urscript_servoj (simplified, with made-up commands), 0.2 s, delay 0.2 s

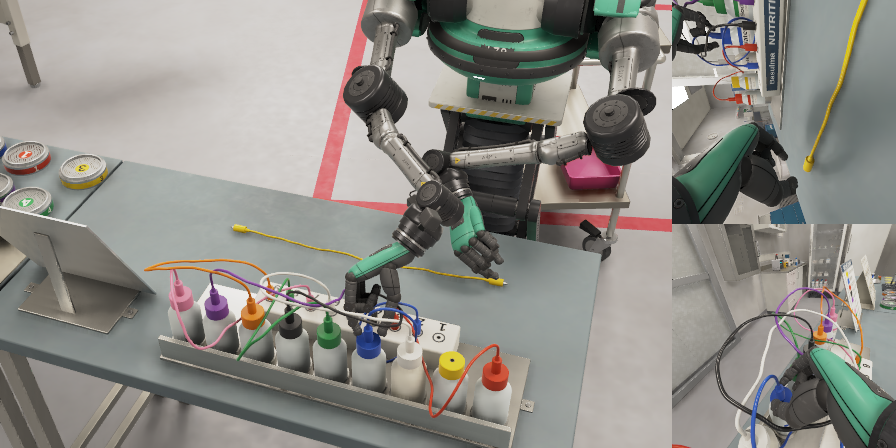R joints 70 -1 -61 45 2 -79 132, 727 -70 163, 63 16 -76, 25 -97 0, 11, tips 15 28 124, 15 65 126, 6 44 74, -10 40 66, -21 40 60. L joints 77 9 -113 98 32 -115 75, 407 77 48, 2 77 -64, -100 2 0, 15, tips 15 -26 124, 15 -68 126, 6 -44 74, -10 -41 66, -21 -39 60. Torso joints 334. Base. Camera 1526 182 1072, -72 -27 -64, -33 94 -3
right: servoj([1.2137, -0.0149, -1.0619, 0.7828, 0.0408, -1.3726, 2.3107])
right: rq_move(225)
right: set_thumb([0.015, 0.028, 0.124])
right: set_index([0.015, 0.065, 0.126])
right: set_middle([0.006, 0.044, 0.074])
right: set_ring([-0.010, 0.040, 0.066])
right: set_little([-0.021, 0.040, 0.060])
left: servoj([1.3364, 0.1609, -1.9680, 1.7056, 0.5530, -2.0070, 1.3156])
left: rq_move(215)
left: set_thumb([0.015, -0.026, 0.124])
left: set_index([0.015, -0.068, 0.126])
left: set_middle([0.006, -0.044, 0.074])
left: set_ring([-0.010, -0.041, 0.066])
left: set_little([-0.021, -0.039, 0.060])
set_torso([0.334])
set_base([0.000, 0.000, 0.0000])

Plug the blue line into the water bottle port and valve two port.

right: servoj([1.2116, -0.0132, -1.0626, 0.7821, 0.0381, -1.3682, 2.3139])
right: rq_move(230)
right: set_thumb([0.015, 0.030, 0.124])
right: set_index([0.015, 0.062, 0.126])
right: set_middle([0.006, 0.043, 0.074])
left: rq_move(216)
left: set_index([0.015, -0.067, 0.126])
left: set_middle([0.006, -0.043, 0.074])
left: set_little([-0.021, -0.039, 0.059])
